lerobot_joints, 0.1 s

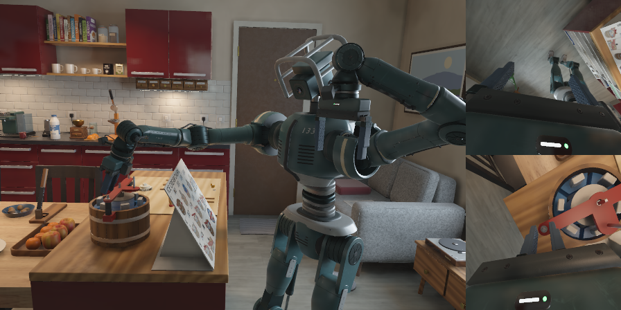R joints 87 14 -67 36 -133 91 65, 697 -267 224, 27 -31 -91, -75 -67 1, 24. L joints 155 67 -117 108 -56 115 -137, 323 339 424, 0 0 -100, 0 -100 0, 110. Torso joints 481. Base. Camera 987 838 564, -57 -80 -20, -82 58 3
{"right_j1.pos": 86.8, "right_j2.pos": 13.7, "right_j3.pos": -66.8, "right_j4.pos": 35.9, "right_j5.pos": -132.7, "right_j6.pos": 91.0, "right_j7.pos": 65.5, "right_grip.pos": 22, "left_j1.pos": 155.4, "left_j2.pos": 67.4, "left_j3.pos": -117.0, "left_j4.pos": 108.3, "left_j5.pos": -55.9, "left_j6.pos": 114.8, "left_j7.pos": -137.1, "left_grip.pos": 100, "t1.pos": 481.4, "forward.pos": 0.0, "left.pos": 0.0, "turn_left.pos": 0.0}

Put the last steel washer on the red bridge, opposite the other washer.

{"right_j1.pos": 87.9, "right_j2.pos": 20.3, "right_j3.pos": -65.2, "right_j4.pos": 47.2, "right_j5.pos": -130.7, "right_j6.pos": 98.1, "right_j7.pos": 68.8, "right_grip.pos": 22, "left_j1.pos": 155.4, "left_j2.pos": 67.3, "left_j3.pos": -116.9, "left_j4.pos": 108.3, "left_j5.pos": -55.8, "left_j6.pos": 114.8, "left_j7.pos": -137.0, "left_grip.pos": 100, "t1.pos": 481.3, "forward.pos": -0.3, "left.pos": 0.0, "turn_left.pos": 0.0}
